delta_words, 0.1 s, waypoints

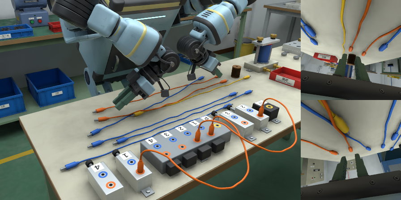R -98 419 766, -72 64 -25, 33 1 -94, 22. L 276 418 1035, 64 65 42, -54 -1 84, 22. Base. Camera 1274, 1 47 88, 100 -1 0

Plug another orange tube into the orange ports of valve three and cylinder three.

R left 1 down 10 near 1 tipaway 0 L right 1 down 11 tipaway 0 B501499500
